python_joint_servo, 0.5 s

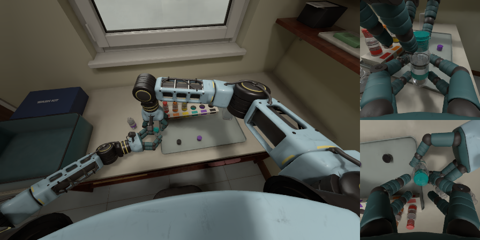R joints 77 7 -85 88 77 -93 -5, 421 55 130, 0 0 -100, 9 100 0, 29, tips 19 -23 131, 19 23 131, -19 23 131, -19 -23 131. L joints 10 56 -53 109 -28 24 155, 400 61 72, 34 -92 -19, -94 -35 0, 25, tips 19 20 130, 19 -21 131, -19 -21 130, -19 21 130. Torso joints 695. Base. Head -8 56. Camera 124 -9 603, 55 -8 -83, -14 -99 0
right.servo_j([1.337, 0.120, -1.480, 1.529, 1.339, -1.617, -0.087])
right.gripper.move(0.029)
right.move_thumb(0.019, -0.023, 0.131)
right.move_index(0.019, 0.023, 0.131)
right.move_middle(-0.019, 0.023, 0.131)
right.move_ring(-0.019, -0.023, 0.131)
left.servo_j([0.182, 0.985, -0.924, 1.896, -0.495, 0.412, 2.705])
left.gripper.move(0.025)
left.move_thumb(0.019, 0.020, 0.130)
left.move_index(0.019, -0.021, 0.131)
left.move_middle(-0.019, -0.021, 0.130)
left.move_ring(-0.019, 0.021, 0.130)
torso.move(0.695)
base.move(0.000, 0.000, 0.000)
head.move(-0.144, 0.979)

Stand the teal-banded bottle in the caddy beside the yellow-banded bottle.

right.servo_j([1.333, 0.117, -1.481, 1.528, 1.335, -1.616, -0.064])
right.gripper.move(0.019)
right.move_thumb(0.019, -0.015, 0.131)
right.move_index(0.019, 0.017, 0.130)
right.move_middle(-0.019, 0.014, 0.131)
right.move_ring(-0.019, -0.014, 0.131)
left.gripper.move(0.010)
left.move_thumb(0.019, 0.007, 0.126)
left.move_index(0.019, 0.003, 0.121)
left.move_middle(-0.019, 0.003, 0.120)
left.move_ring(-0.019, -0.004, 0.119)
